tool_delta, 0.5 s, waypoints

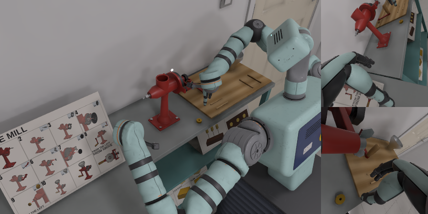R 205 842 995, -4 100 -2, 35 3 94, 40, tips 13 13 105, 20 65 105, 5 66 105. L -73 796 678, 0 100 0, -1 0 -100, 81, tips 13 10 103, 18 -89 104, 3 -89 105. Base. Camera 1779, 0 67 75, 100 0 0

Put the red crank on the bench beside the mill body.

R499533464500501568501t500500500i500500500m500500500 L500500500 B500500500
